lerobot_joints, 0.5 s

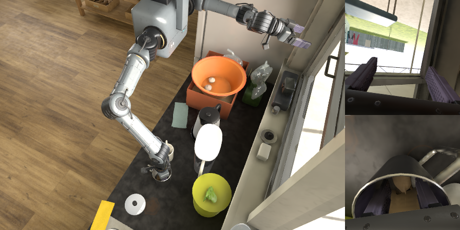R joints 78 84 -123 87 -46 1 42, 298 -600 49, 0 0 -100, -79 62 0, 47. L joints 86 3 -61 82 10 -108 56, 670 25 660, 86 40 -32, -43 90 0, 94. Torso joints 621. Camera 574 -997 1326, -26 50 -82, 89 46 0
{"right_j1.pos": 78.0, "right_j2.pos": 84.3, "right_j3.pos": -122.7, "right_j4.pos": 87.4, "right_j5.pos": -45.6, "right_j6.pos": 0.9, "right_j7.pos": 41.9, "right_grip.pos": 50, "left_j1.pos": 85.7, "left_j2.pos": 3.2, "left_j3.pos": -61.3, "left_j4.pos": 81.9, "left_j5.pos": 10.0, "left_j6.pos": -107.8, "left_j7.pos": 55.9, "left_grip.pos": 100, "t1.pos": 621.1}

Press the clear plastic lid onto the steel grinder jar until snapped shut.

{"right_j1.pos": 86.2, "right_j2.pos": 95.3, "right_j3.pos": -111.0, "right_j4.pos": 94.9, "right_j5.pos": -65.3, "right_j6.pos": -1.5, "right_j7.pos": 37.2, "right_grip.pos": 50, "left_j1.pos": 85.8, "left_j2.pos": 3.2, "left_j3.pos": -61.3, "left_j4.pos": 81.9, "left_j5.pos": 10.0, "left_j6.pos": -107.8, "left_j7.pos": 55.9, "left_grip.pos": 100, "t1.pos": 621.1}
